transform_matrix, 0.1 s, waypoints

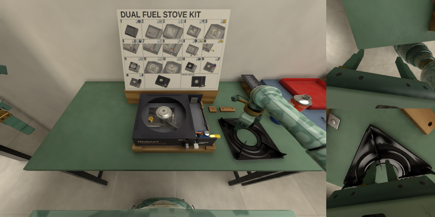R 462 -382 38, -1 -1 -100, 74 -67 0, 26. L 334 431 256, 0 0 -100, -35 -94 0, 87. Base. Head 0 50. Camera 152 0 546, 64 0 -76, 0 -100 0
right matrix: 0.670 0.742 -0.011 0.462 0.742 -0.670 -0.013 -0.382 -0.017 0.000 -1.000 0.038; gripper: 0.026
left matrix: 0.937 -0.349 -0.002 0.334 -0.349 -0.937 -0.004 0.431 0.000 0.004 -1.000 0.256; gripper: 0.087
base: 0.000 0.000 0.000
head: 0.000 0.870

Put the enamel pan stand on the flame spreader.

right matrix: 0.670 0.742 -0.008 0.462 0.742 -0.670 -0.014 -0.382 -0.016 0.003 -1.000 0.016
left matrix: 0.934 -0.356 -0.004 0.334 -0.356 -0.934 -0.001 0.431 -0.003 0.003 -1.000 0.256
head: 0.001 0.874
